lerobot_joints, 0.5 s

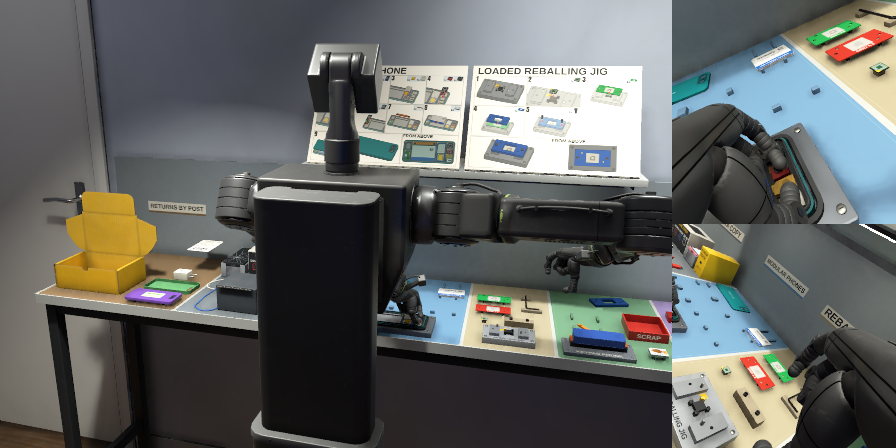R joints 70 107 -90 109 148 -38 -66, 384 -421 171, 14 30 -94, 81 51 29, 39, tips 13 4 96, 13 75 97, 5 37 62, -8 34 56, -18 33 50. L joints 64 13 -105 108 16 -73 120, 411 -110 24, 1 -37 -93, -100 -1 0, 6, tips 14 -27 91, 15 -53 92, 5 -38 53, -9 -36 47, -18 -35 43. Torso joints 770. Base. Camera -1007 -287 667, 93 26 -26, 27 -96 0
{"right_j1.pos": 69.8, "right_j2.pos": 106.9, "right_j3.pos": -90.4, "right_j4.pos": 108.8, "right_j5.pos": 147.8, "right_j6.pos": -38.1, "right_j7.pos": -66.1, "right_grip.pos": 48, "right_thumb_x.pos": 12.7, "right_thumb_y.pos": 4.1, "right_thumb_z.pos": 96.3, "right_index_x.pos": 12.6, "right_index_y.pos": 74.8, "right_index_z.pos": 97.3, "right_middle_x.pos": 5.4, "right_middle_y.pos": 36.5, "right_middle_z.pos": 61.9, "right_ring_x.pos": -8.2, "right_ring_y.pos": 33.7, "right_ring_z.pos": 55.5, "right_little_x.pos": -17.7, "right_little_y.pos": 33.2, "right_little_z.pos": 50.2, "left_j1.pos": 64.2, "left_j2.pos": 12.8, "left_j3.pos": -104.9, "left_j4.pos": 107.7, "left_j5.pos": 16.1, "left_j6.pos": -72.6, "left_j7.pos": 119.9, "left_grip.pos": 7, "left_thumb_x.pos": 14.1, "left_thumb_y.pos": -26.6, "left_thumb_z.pos": 90.8, "left_index_x.pos": 15.1, "left_index_y.pos": -52.7, "left_index_z.pos": 91.9, "left_middle_x.pos": 5.3, "left_middle_y.pos": -37.6, "left_middle_z.pos": 52.7, "left_ring_x.pos": -8.7, "left_ring_y.pos": -35.8, "left_ring_z.pos": 47.0, "left_little_x.pos": -18.2, "left_little_y.pos": -34.8, "left_little_z.pos": 43.0, "t1.pos": 770.5, "forward.pos": 0.0, "left.pos": 0.0, "turn_left.pos": 0.0}

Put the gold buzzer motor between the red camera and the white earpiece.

{"right_j1.pos": 69.8, "right_j2.pos": 107.0, "right_j3.pos": -90.4, "right_j4.pos": 108.9, "right_j5.pos": 147.8, "right_j6.pos": -38.1, "right_j7.pos": -66.1, "right_grip.pos": 49, "right_thumb_x.pos": 12.8, "right_thumb_y.pos": 3.6, "right_thumb_z.pos": 96.4, "right_index_x.pos": 12.5, "right_index_y.pos": 75.5, "right_index_z.pos": 97.1, "right_middle_x.pos": 5.5, "right_middle_y.pos": 36.5, "right_middle_z.pos": 62.0, "right_ring_x.pos": -8.3, "right_ring_y.pos": 33.7, "right_ring_z.pos": 54.8, "right_little_x.pos": -17.6, "right_little_y.pos": 33.2, "right_little_z.pos": 50.3, "left_j1.pos": 65.1, "left_j2.pos": 13.1, "left_j3.pos": -103.8, "left_j4.pos": 109.8, "left_j5.pos": 17.4, "left_j6.pos": -74.3, "left_j7.pos": 119.4, "left_grip.pos": 44, "left_thumb_x.pos": 12.9, "left_thumb_y.pos": -6.1, "left_thumb_z.pos": 95.8, "left_index_x.pos": 13.0, "left_index_y.pos": -76.0, "left_index_z.pos": 96.8, "left_middle_x.pos": 5.3, "left_middle_y.pos": -36.9, "left_middle_z.pos": 60.6, "left_ring_x.pos": -8.7, "left_ring_y.pos": -33.7, "left_ring_z.pos": 53.2, "left_little_x.pos": -18.3, "left_little_y.pos": -33.3, "left_little_z.pos": 46.2, "t1.pos": 770.4, "forward.pos": 0.0, "left.pos": 0.2, "turn_left.pos": 0.0}
